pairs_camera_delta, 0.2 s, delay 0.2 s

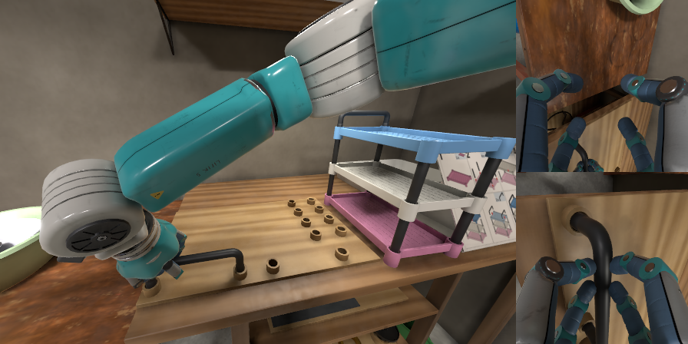R -172 170 327, -8 65 76, 56 -60 57, 20, tips 0 -16 122, 18 0 123, 0 17 123, -16 0 123. L -439 103 171, -19 46 87, -82 -56 12, 50, tips 0 32 123, 31 0 123, 0 -32 124, -32 0 123. Base. Head -21 20. Camera 350, 0 -94 -34

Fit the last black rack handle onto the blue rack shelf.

R: position x=+1 y=-26 z=-9 rotation rx=-0.1 ry=+0.0 rz=-0.1 grip=-16 thumb thumb_x=+0 thumb_y=+17 thumb_z=-10 index index_x=-28 index_y=+0 index_z=-18 middle middle_x=+0 middle_y=-27 middle_z=-17 ring ring_x=+29 ring_y=+0 ring_z=-19 | L: position x=+0 y=+0 z=+0 thumb thumb_x=+0 thumb_y=-1 thumb_z=+0 index index_x=+0 index_y=+0 index_z=+0 middle middle_x=+0 middle_y=+0 middle_z=+0 ring ring_x=+0 ring_y=+0 ring_z=+0 | base forward=+0 left=+0 turn_left=+0.0 | head pan=+0.1 tilt=+0.0
